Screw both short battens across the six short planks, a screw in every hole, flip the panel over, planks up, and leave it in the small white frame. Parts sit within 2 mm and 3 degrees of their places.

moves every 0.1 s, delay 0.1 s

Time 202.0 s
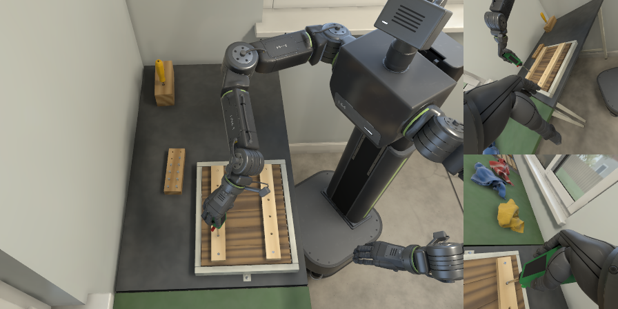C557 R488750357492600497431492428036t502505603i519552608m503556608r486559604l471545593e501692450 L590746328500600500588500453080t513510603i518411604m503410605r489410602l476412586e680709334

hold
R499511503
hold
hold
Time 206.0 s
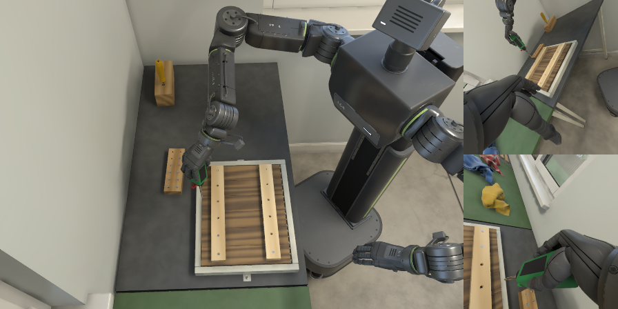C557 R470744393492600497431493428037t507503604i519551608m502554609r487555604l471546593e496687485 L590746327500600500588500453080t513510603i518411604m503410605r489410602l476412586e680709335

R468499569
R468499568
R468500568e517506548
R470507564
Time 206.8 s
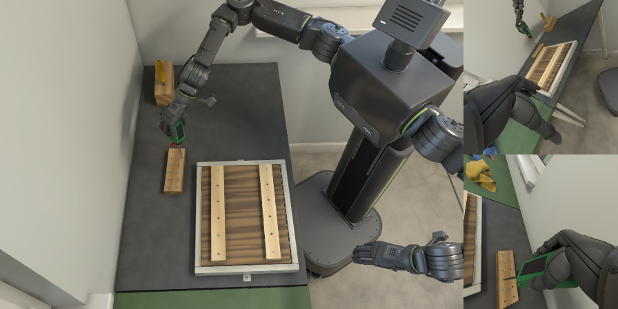C557 R451748432493600497431493428037t507503604i519551608m502554609r487555604l471546593e504692516 L589746328500600500588500453080t513510603i518411604m503410605r489410602l476412586e680709335

R499511504
hold
hold
hold
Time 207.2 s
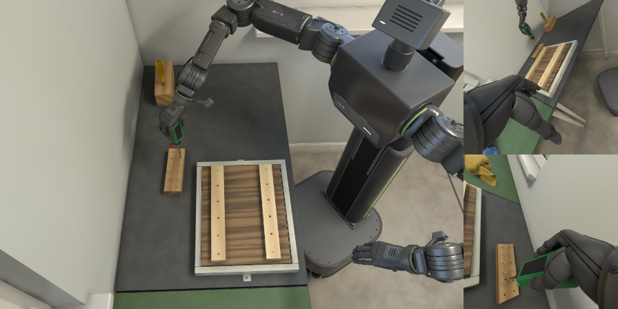C557 R449753435493600498431493428037t507503604i519551608m502554609r487555604l471546593e505694517 L589746328500600500588500453080t513510603i518411604m503410605r489410602l476412586e680709335

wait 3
R502498499
hold
hold
R501499500
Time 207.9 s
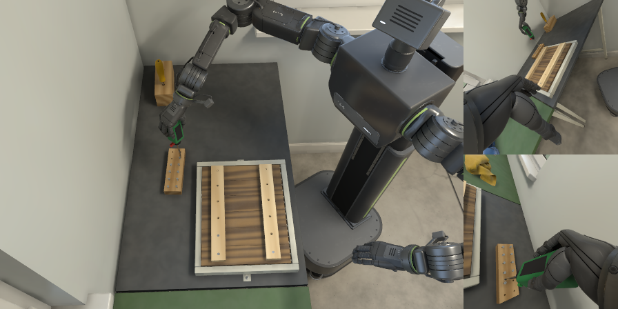C557 R449753435493600498431493428037t507504604i519551608m502554609r487555604l471546593e504694517 L589746328500600500588500453080t513510603i518411604m503410605r489410602l476412586e680709335

R501499500
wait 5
R501498500502500501500
R500499499505500502500
R500499498507500503500
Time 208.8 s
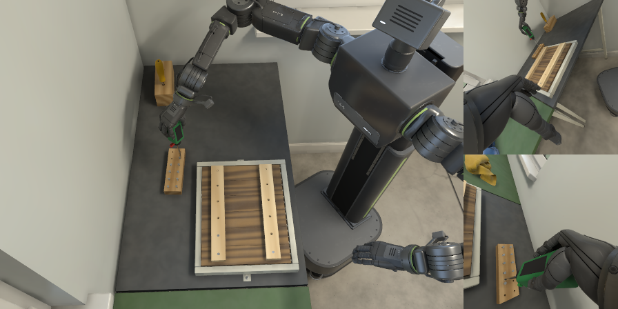C557 R449753434492600499431494428037t507503604i519551608m502554609r487555604l471546593e504694516 L589746328500600500588500453080t513510603i518411604m503410605r489410602l476412586e680709335

R500499498507500503500
hold
hold
R501499501501500501500
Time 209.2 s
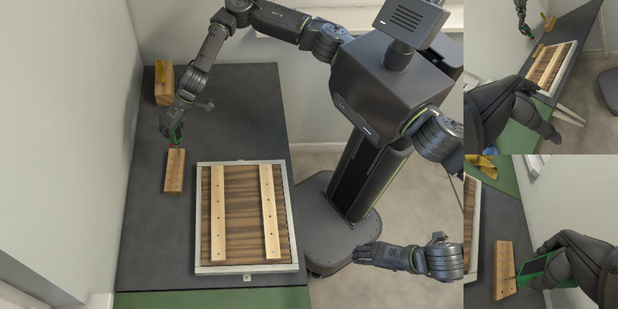C557 R449754434490599505431497428037t507504604i519551608m502554609r487555604l471546593e503694514 L589746328500600500588500453080t513510603i518411604m503410605r489410602l476412586e680709335

hold
hold
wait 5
R501501501
R501505500
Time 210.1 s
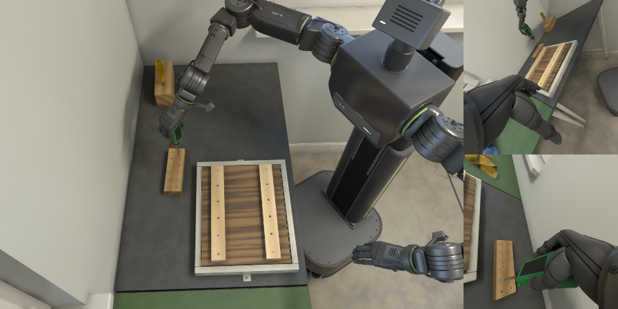C557 R449754434489599506431497428037t507504604i519551608m502554609r487555604l471546593e503694514 L589746328500600500588500453080t513510603i518411604m503410605r489410602l476412586e680709335

R501507500500501500500
R501506500
R501506501
R502507501
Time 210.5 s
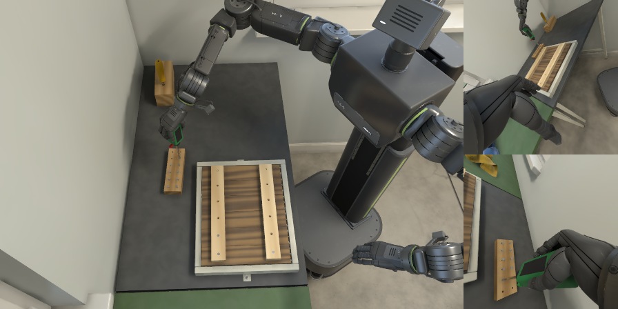C557 R449756434489599506431497428037t507504604i519551608m502554609r487555604l471546593e503694514 L589746328500600500588500453080t513510603i518411604m503410605r489410602l476412586e680709335

R501507501
hold
R499507502
hold
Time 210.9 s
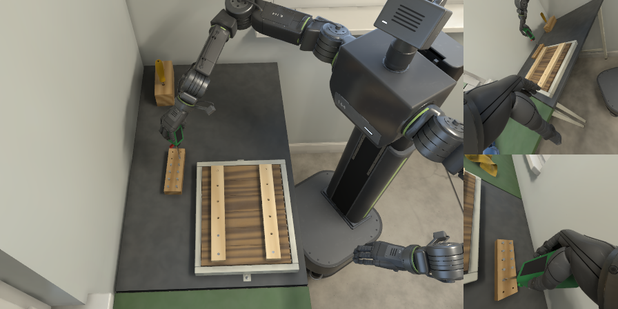C557 R449756434489599506430496428036t507503604i519551607m502554609r487555604l471546593e503695513 L590746328500600500588500453080t513510603i518411604m503410605r489410602l476412586e680709334

R500502502
R501499502
R501496502e501494501
R501491502e501494501
